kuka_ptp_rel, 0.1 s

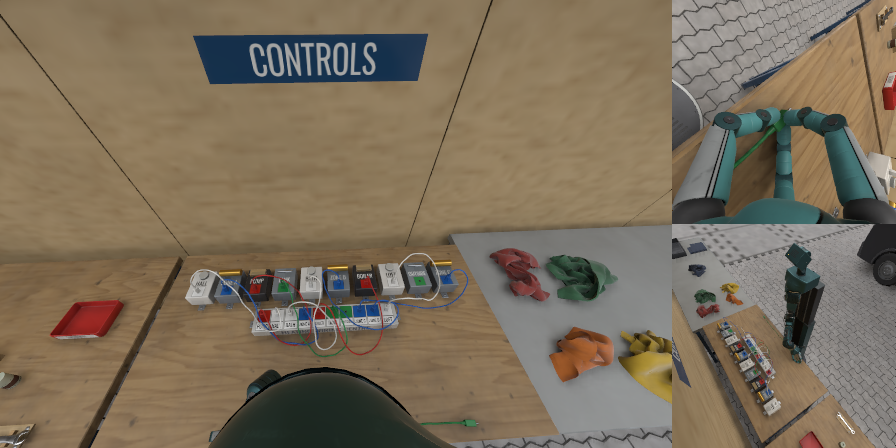R joints -43 -18 110 40 -99 8, 167 275 18, 6 72 -69, 89 28 36, 9, tips 0 -14 150, 8 4 148, -13 7 151. Torso joints 781. Base. Camera 108 -15 828, 69 -11 -71, -16 -99 0

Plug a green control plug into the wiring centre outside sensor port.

PTP_REL {A1 -0.01, A2 -0.18, A3 1.54, A4 0.14, A5 -1.02, A6 0.86}
GRIP(0.0)
